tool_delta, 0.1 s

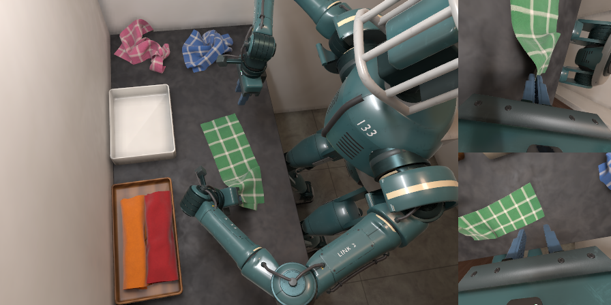R 88 895 601, -16 99 -3, -16 1 99, 37. L 80 996 306, 53 80 27, 82 -57 7, 3. Camera 1063, 5 91 42, 100 -6 0

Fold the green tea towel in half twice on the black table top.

R500500500 L493486502503501501502
